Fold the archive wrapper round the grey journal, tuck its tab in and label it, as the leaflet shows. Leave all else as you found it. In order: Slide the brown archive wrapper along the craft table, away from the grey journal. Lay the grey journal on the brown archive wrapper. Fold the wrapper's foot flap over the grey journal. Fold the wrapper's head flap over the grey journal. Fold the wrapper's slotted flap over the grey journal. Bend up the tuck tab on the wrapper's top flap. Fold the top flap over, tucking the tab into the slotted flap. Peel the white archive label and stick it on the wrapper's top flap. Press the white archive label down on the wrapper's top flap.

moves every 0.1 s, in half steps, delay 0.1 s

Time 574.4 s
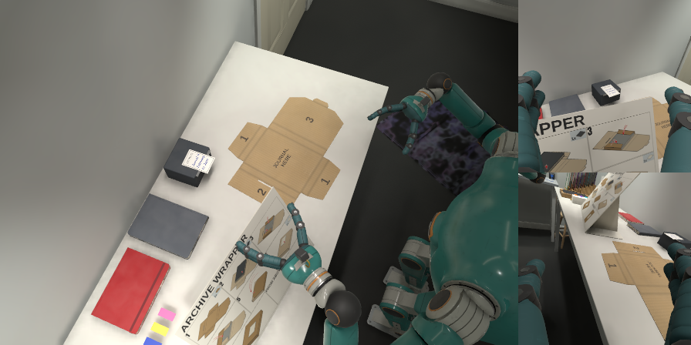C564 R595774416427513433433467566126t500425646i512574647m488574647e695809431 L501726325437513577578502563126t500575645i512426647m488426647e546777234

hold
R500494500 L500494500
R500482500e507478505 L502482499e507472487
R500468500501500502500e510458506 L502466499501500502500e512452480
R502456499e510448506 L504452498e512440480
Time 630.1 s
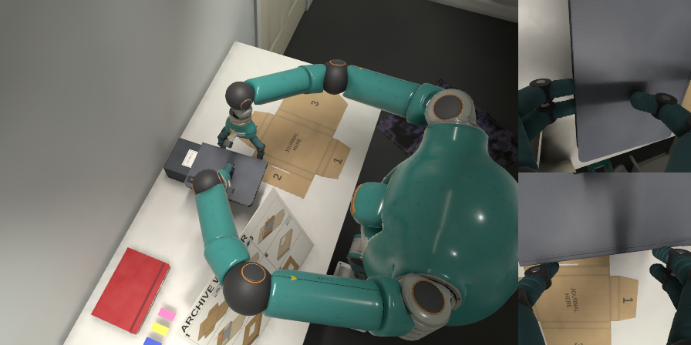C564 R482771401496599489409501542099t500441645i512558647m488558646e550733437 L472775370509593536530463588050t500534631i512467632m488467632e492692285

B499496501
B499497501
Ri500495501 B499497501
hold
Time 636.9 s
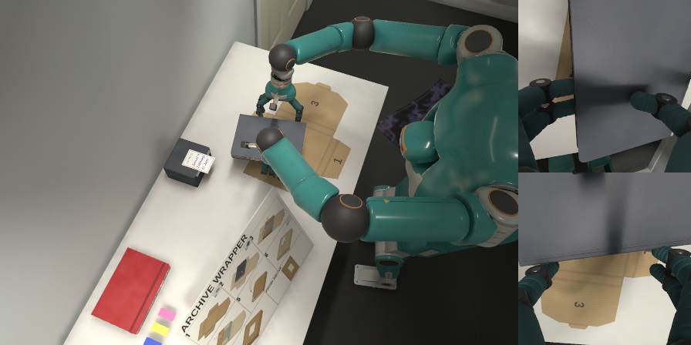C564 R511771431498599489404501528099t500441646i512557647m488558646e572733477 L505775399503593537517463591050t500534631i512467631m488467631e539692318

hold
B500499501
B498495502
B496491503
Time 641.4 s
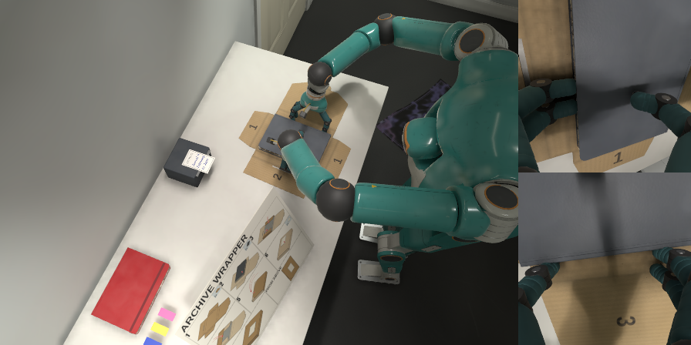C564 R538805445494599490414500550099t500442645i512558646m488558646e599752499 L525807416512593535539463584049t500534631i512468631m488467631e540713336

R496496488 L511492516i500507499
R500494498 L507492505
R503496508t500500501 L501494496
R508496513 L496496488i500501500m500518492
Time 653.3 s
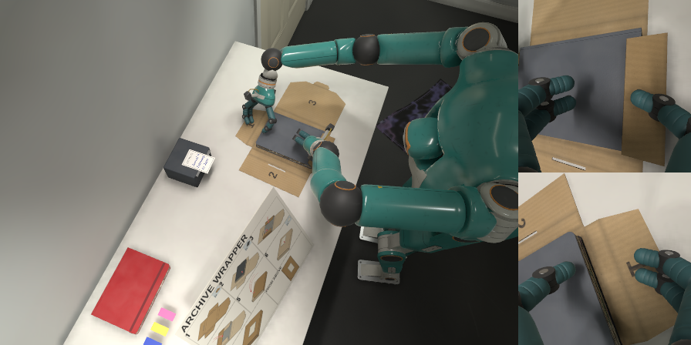C564 R492803442476580445433528569060t500461637i512537638m488539638e581751478 L539800420494580559583537459055t500535635i512462638m488463638e539703330

Rm500506503 L528498532t500505502e500520512
L525500506e498520490
L520500486t500501500e498518476
L521506480t500499499e497522472
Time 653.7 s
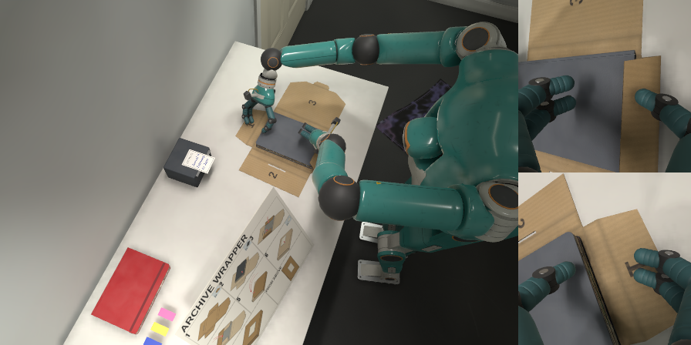C564 R492803442476580445433528569059t500461637i512537638m488538638e581751478 L544799425493580559583538459061t500540638i512462638m488463638e539705333

L517512483e498524474
Rm500507504 L514516486t500498499
L509520490
L506524497t500499500
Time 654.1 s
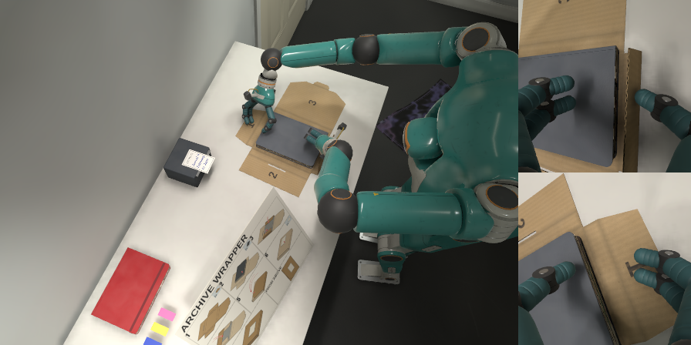C564 R492803442476580445433528569059t500461637i512537638m488538638e581751478 L548801421493580559583538459060t500539637i512462638m488463638e539710328

L500522502
L494518503
L492512503
Rm500507503 L490506504
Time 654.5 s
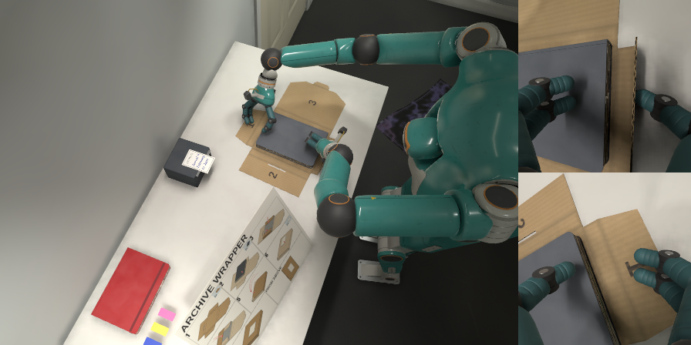C564 R492803442476580445433528569059t500461637i512537638m488538638e581751478 L548805421493580559583538459059t500539637i512462638m488463638e539714327

L488504504t500500501
L487504506
Lt500499501
L490504504t500498501
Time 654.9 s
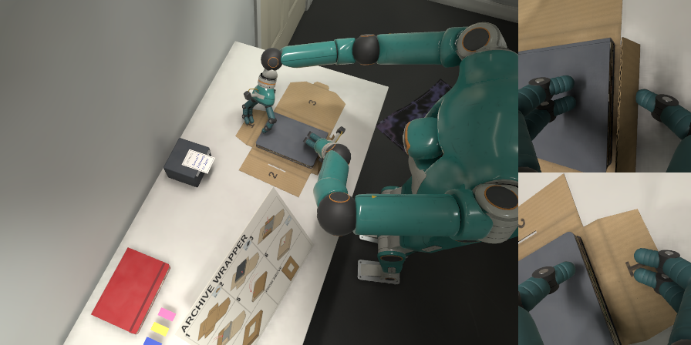C564 R492803442476580445433528569059t500461637i512537638m488538638e581751478 L547806422494580559583537459061t500540637i512462638m488463638e539714328

L490498504
Rm500506503 L490492504t500496500
L491488506
L489484506t500494499
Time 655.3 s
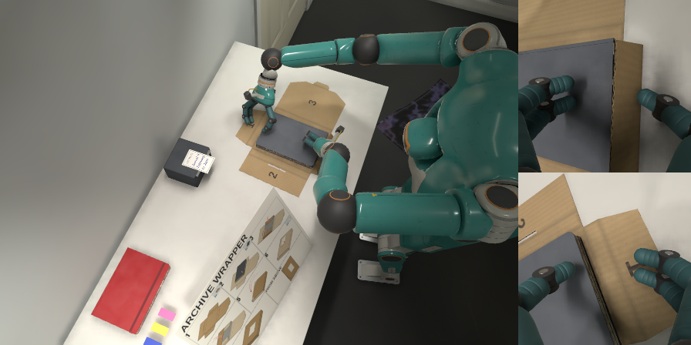C564 R492803442476580445433528569059t500461637i512537638m488538638e581751478 L547805422494580559583537459062t500542638i512462638m488463638e539712329

L485484507
L483486509t500493499
L481490509
Rm500506502 L481496509t500492499
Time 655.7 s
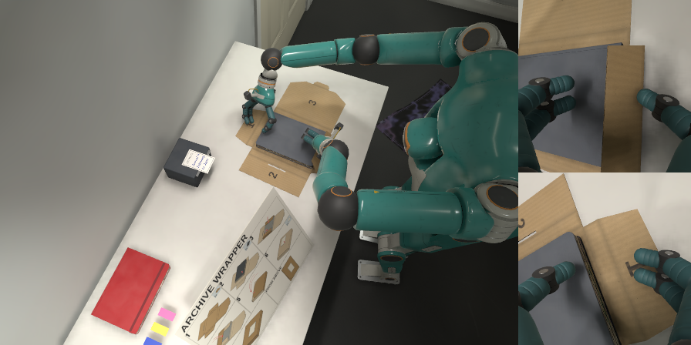C564 R492803442476580445433528569059t500461637i512537638m488538638e581751478 L545801423494580559583537459062t500542638i512462638m488463638e539709330

L485496505
L486492502t500494499
L482488501
L478486500
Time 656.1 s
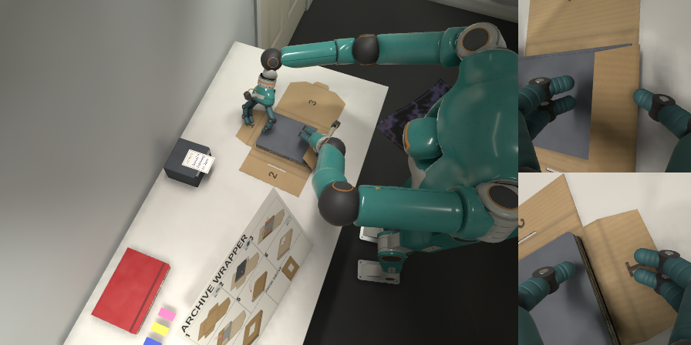C564 R492803442476580445433528569059t500461637i512537638m488538638e581751478 L543800424493580559583537459058t500538638i512462638m488463638e539706331

L477492496t500499499
L475498496t500501500
L475504496t500502500
Rm500505503 L477508498t500503501
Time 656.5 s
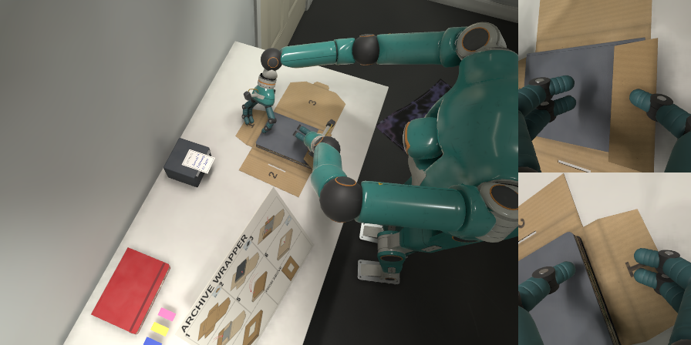C564 R492803442476580445433528569059t500461637i512537638m488538638e581751478 L538798423493580559583538459055t500534636i512462638m488463638e540702332

L486510498t500503501
L489514498t500503500
Rm500505504 L496516499
L496514501t500502500
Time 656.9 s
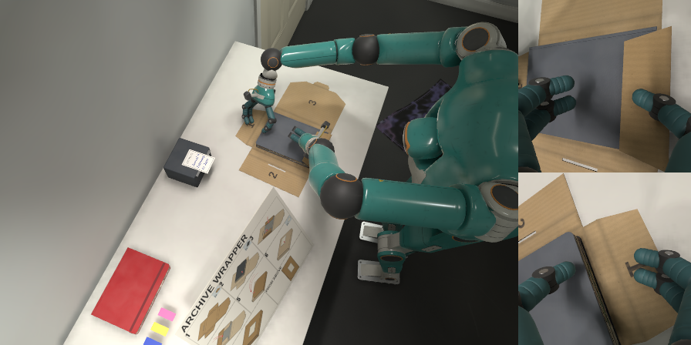C564 R492803442476580445433528569059t500461637i512537638m488538638e581751478 L535799422493580559583538459058t500537637i512462638m488463638e540701333

L496510501t500503501
hold
L496508501t500504502
hold
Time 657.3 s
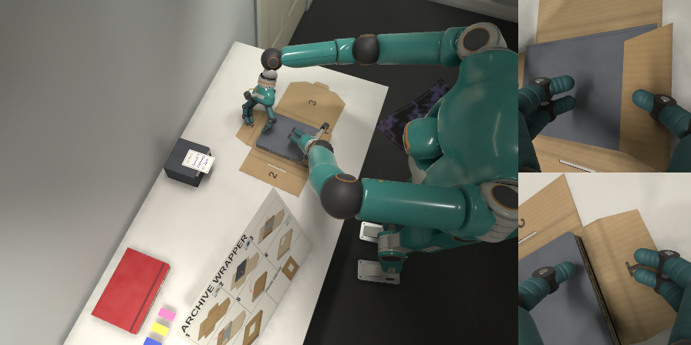C564 R492803442476580445433528569059t500461637i512537638m488538638e581751478 L535800422493580560583537459057t500537636i512462638m488463638e540702334

R511526502 L496508503t500505503
R514526510497502492500 L499508508500502502500 B500501503
R520526523497504492500 L505508519500504502500 B501503507
R528526536497506492500 L511510531500506502500t500506503 B502505511
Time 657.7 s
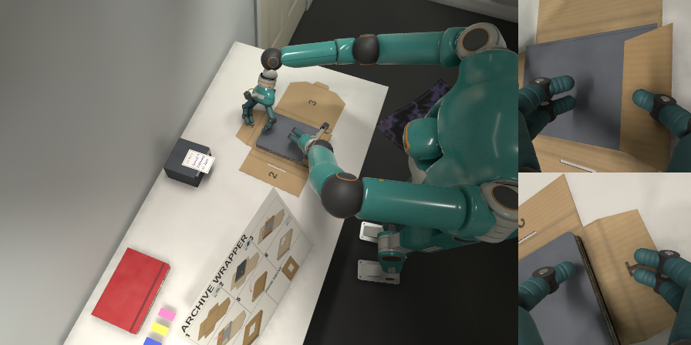C564 R492803442476580444433528569059t500461637i512537638m488538638e581751478 L535800422494580559583537459058t500537636i512462638m488463638e540701334

R533526545497508492500 L514510538500506500500 B503507515
R536526553497508492500e536512541 L519510544500506500500 B503508518
R538526555497508492500m500505502 L518510546500508502500t500507503 B503508519
R537526554499508492500 L517510544500508502500 B503508518
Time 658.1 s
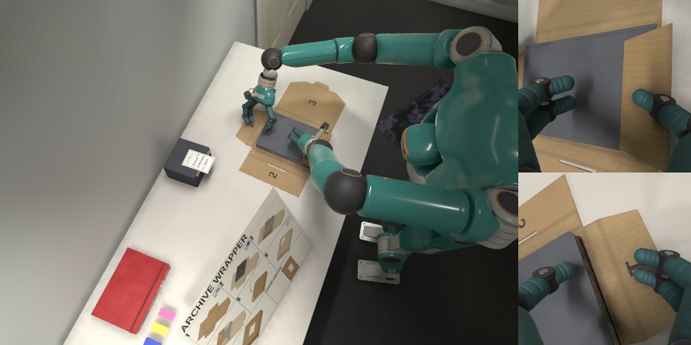C564 R492803442476579444433528569059t500461637i512537638m488538639e581753481 L535800422494580559583537459057t500537637i512462638m488463638e542700335

R533526547497508492500 L516510541500506502500t500508502 B503507516
R528524540497506492500 L513510533500504502500 B502506513
R522524526497504492500 L508510523500504502500 B502504509
R517524513 B501502505
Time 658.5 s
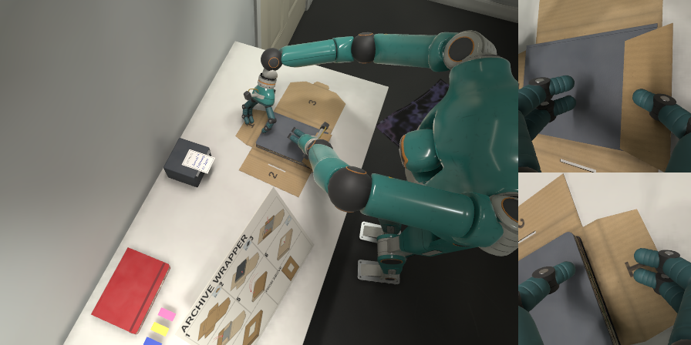C564 R492803442476580445433528569059t500461637i512537638m488538638e581754483 L534800422493580559583537459058t500537637i512462638m488463638e544699337

hold
L498512500
hold
Lt500507501
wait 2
R496486502500500496500 L498504500500500500500
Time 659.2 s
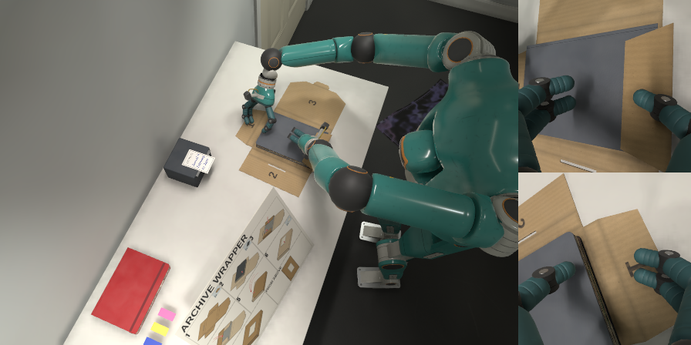C564 R492803442476580444433528569059t500461637i512537638m488538638e580754483 L534800422493580560583538459058t500538636i512462638m488463638e544699337

R490470505498500494500 L498506500
R473466514496502496500m500502501
R461480522m500497498 L500508500
R455498525m500496498
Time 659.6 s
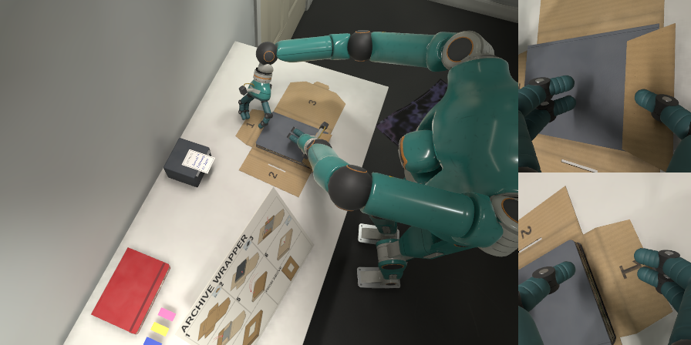C564 R488798444478580444434530569061t500461637i512537638m488542640e577751482 L534800422494580560583537459060t500540637i512462638m488463638e544698337

R461514522m500496498 Lt500504502
R479522513
R496520504
R510514497 Lt500503501
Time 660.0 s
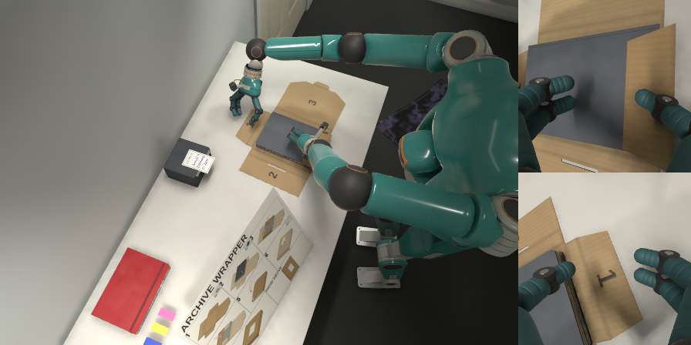C564 R482799448478580444434531569059t500461637i512537638m488538638e569745474 L534800422494580560583537459060t500540637i512462638m488463638e544698337

R516508495
R516504495
R512504495
R508504496
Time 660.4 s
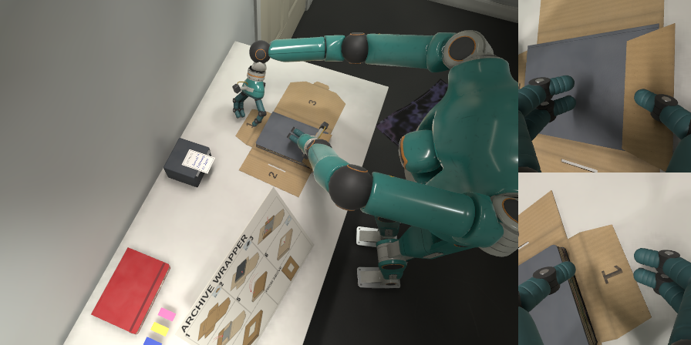C564 R484800447478580444434530569059t500462637i512537638m488538638e572748477 L534800422494580560583537459060t500539637i512462638m488463638e544698337

R504502498 Lt500503501
R500498500500500498500
R500494500
R502488500498500498500
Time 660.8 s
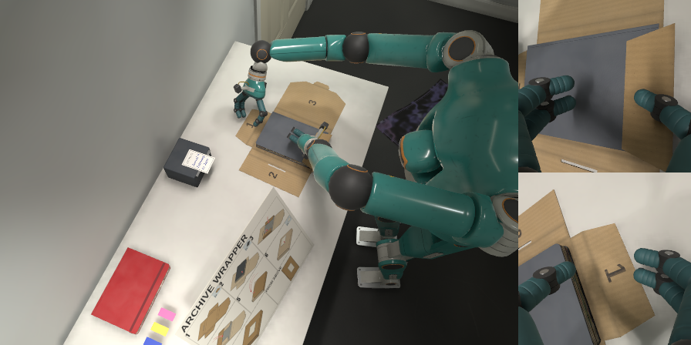C564 R485799446478580444434531569059t500462637i512537638m488538638e573749478 L534800422494580560583537459059t500539637i512462638m488463638e544698337

R502484500496500496500
R504480498494500494500 Lt500503502
R508478498494500494500
R510478497496500494500
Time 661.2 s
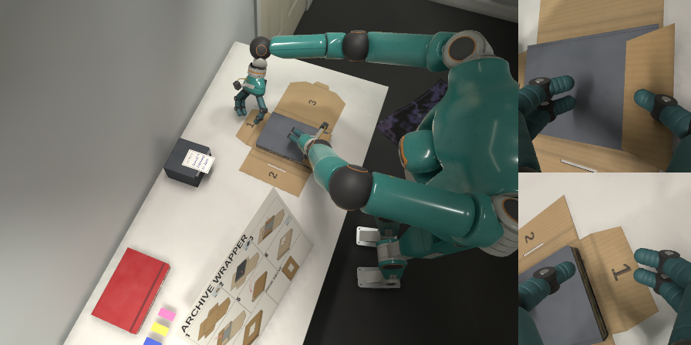C564 R486795446481579441436535568059t500462637i512537638m488538638e572747478 L534800422494580560583537459059t500539637i512462638m488463638e544698337

R512480495496500494500 Lt500503502
R516484493496500494500 Lt500503501
R518490493496498494500
R516494493494500496500
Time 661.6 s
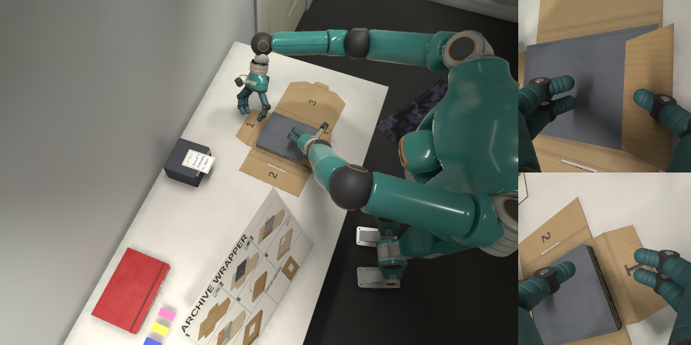C564 R489791444484577439437539567059t500462637i512537638m488538638e574747480 L534800422494580560583537459059t500538637i512462638m488463638e544698337

R516496493494500496500
R514498493496500494500
R512500493496500494500
R510502495498500498500
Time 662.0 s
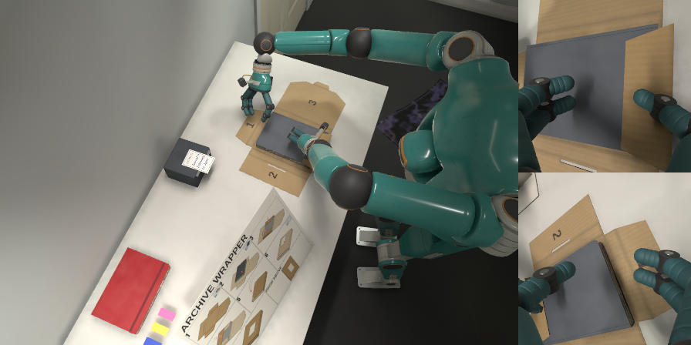C564 R493789443486576436438544565059t500462637i512537638m488538638e576748482 L534800422494580560583537459059t500538637i512462638m488463638e544698337

R508504498502500502500
R504512498504500504500
R502526498504500506500
R498536500506500506500
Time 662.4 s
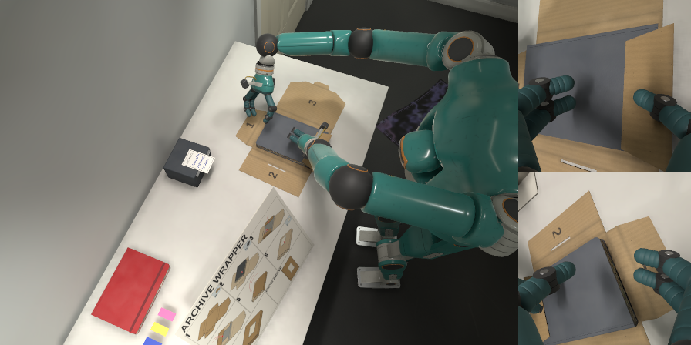C564 R494791442485576437438542566059t500462637i512537638m488538638e578750483 L534800422494580560583537459059t500538637i512462638m488463638e544698337

R496540500506500506500
R498536500
R502528500
R504514500
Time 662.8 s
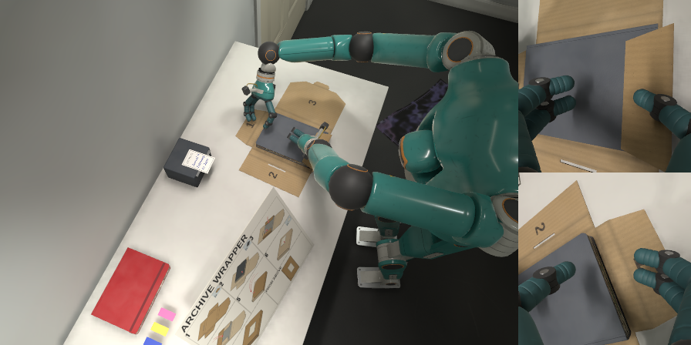C564 R494799442483578440436538567059t500462637i512537638m488538638e579753482 L534800422494580560583537459059t500538637i512462638m488463638e544698337

R504506498
R506502496e507498510
R508502496
R506500498
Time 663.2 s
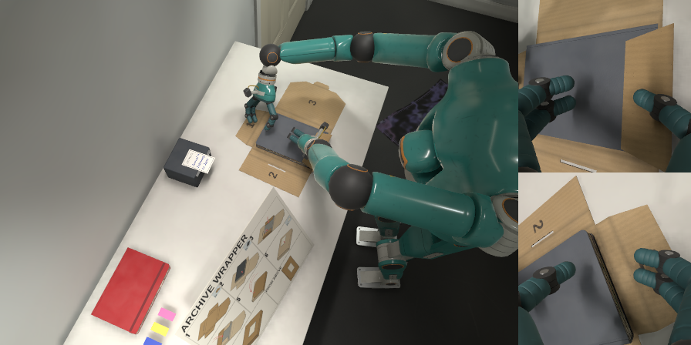C564 R495800441482578440436538567059t500462637i512537638m488538638e580754483 L534800422494580560583537459059t500538637i512462638m488463638e544698337

R502498500
R500494500
R502490500
R504486500
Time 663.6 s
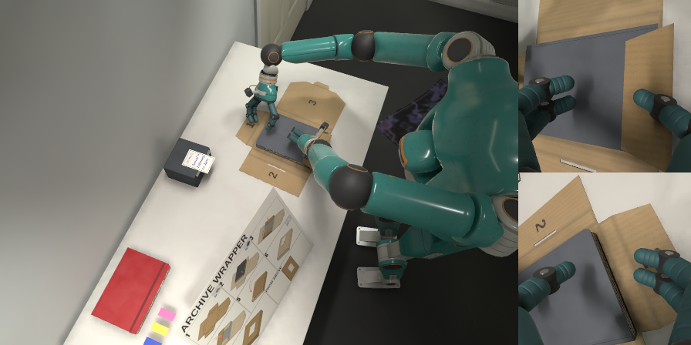C564 R496799441482578440436538567059t500462637i512537638m488538638e581753484 L534800422494580560583537459058t500538637i512462638m488463638e544698337

R506486498
R508484496
R510486495
R512494495
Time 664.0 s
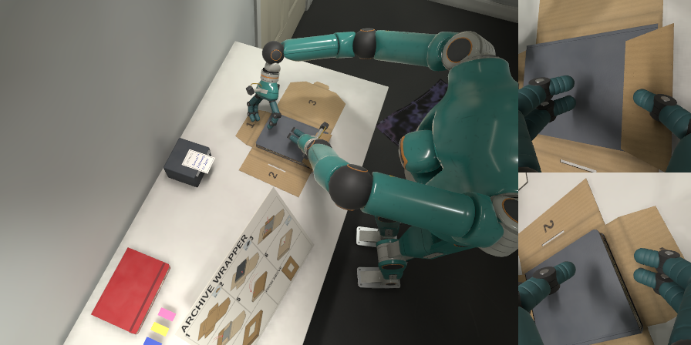C564 R497795440482578440436538567059t500462637i512537638m488538638e582753486 L534800422494580560583537459059t500538637i512462638m488463638e544698337

R512500495500498500500t500498503i500503504m500503504
R512492499500490500500 Lt500504502
R514480505498480498500t500497504i500504505m500504505
R521476509496474496500t500496505i500503504m500503504
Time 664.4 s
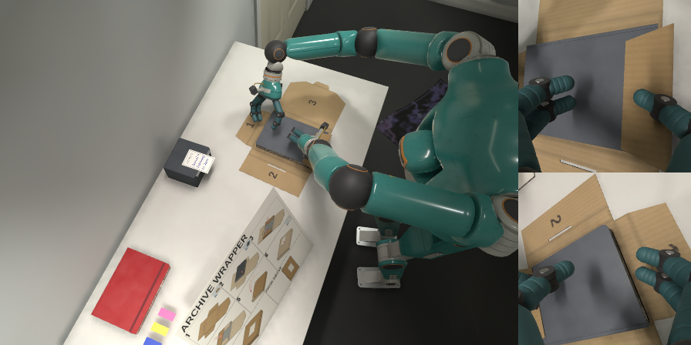C564 R500794440485578439433538564064t500460640i512540641m488541642e583753487 L534800422494580560583537459059t500538637i512462638m488463638e544698337

R525478511496472496500t500497504i500503504m500502504
R531484510498472498500t500496503i500504503m500503503 Lt500504501
R535488510500472498500t500498502i500502502m500501502
R537496508500474500500t500495501i500504501m500504501
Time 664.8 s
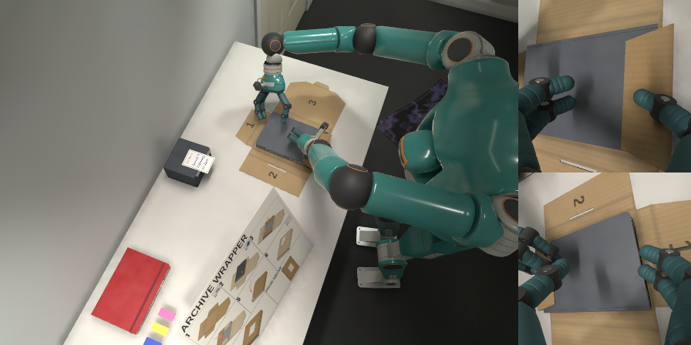C564 R507789442500577436422540548073t500454644i512545646m488545646e581750487 L534800422494580560583537459059t500538637i512462638m488463638e544698337

R532500506500478504500t500497500
R528504504502484504500t500494500i500505500m500506500
R522506501502490506500t500497500m500504500
R516508497502494506500t500494501i500506500m500506500
